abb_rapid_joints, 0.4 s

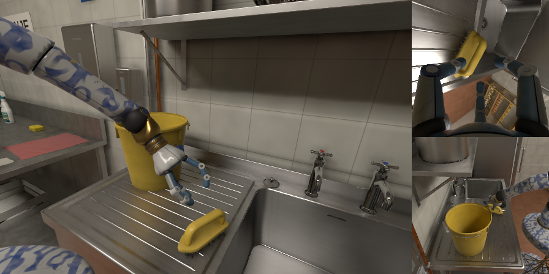R joints -97 33 -59 119 -22 37 122, 451 194 1037, 54 -40 -74, 31 -72 62, 60, tips 0 -38 147, 33 19 146, -33 19 147. Torso joints 579. Camera 344 -239 1356, 28 90 -33, 96 -29 3
MoveAbsJ [-97.2,33.3,-59.4,118.8,-22.4,37.5,121.6], vmax, fine, tool0;
g_MoveTo 59.7;
Set_thumb [0.0,-37.8,146.6];
Set_index [32.9,19.0,146.4];
Set_middle [-32.7,18.8,146.8];
Set_torso [579.0];

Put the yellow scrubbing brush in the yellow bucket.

MoveAbsJ [-91.0,38.1,-57.7,123.0,-22.3,26.9,121.6], vmax, fine, tool0;
g_MoveTo 59.9;
Set_thumb [0.0,-37.7,146.7];
Set_index [33.1,18.6,146.5];
Set_middle [-33.0,18.9,146.7];
